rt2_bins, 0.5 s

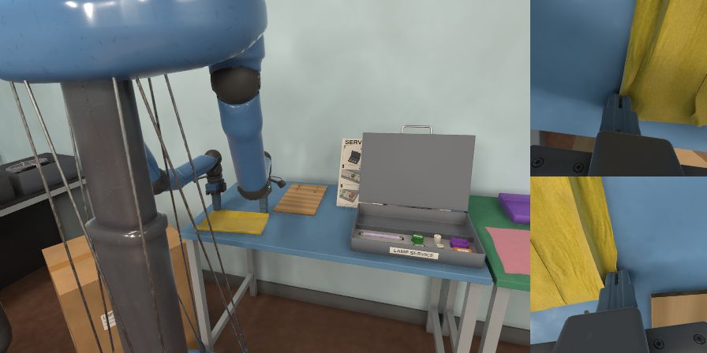R 526 -87 19, -6 0 -100, 100 5 -6, 2. L 516 129 16, -6 -1 -100, -100 -5 6, 2. Base. Camera -648 -550 647, 87 33 -35, 34 -94 -6

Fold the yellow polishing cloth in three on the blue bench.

0 127 129 135 128 128 128 255 128 127 135 128 128 128 255 128 128 128
